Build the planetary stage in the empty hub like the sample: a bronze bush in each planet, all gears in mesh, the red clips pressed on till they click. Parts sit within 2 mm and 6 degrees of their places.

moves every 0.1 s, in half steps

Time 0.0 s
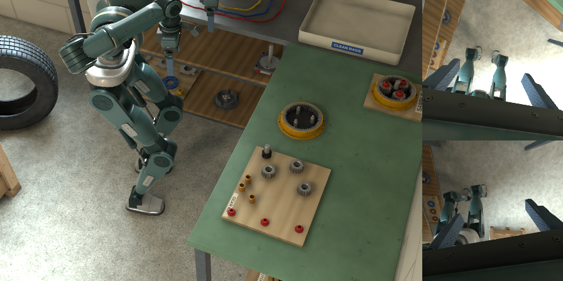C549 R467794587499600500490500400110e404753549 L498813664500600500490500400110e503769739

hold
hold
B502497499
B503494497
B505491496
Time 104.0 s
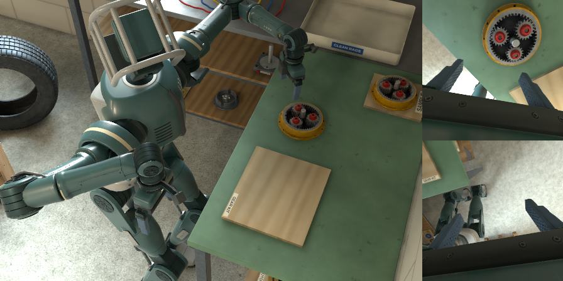C549 R462794443499600500457500410110e390754429 L565838599501600500531500405100e516790657

done
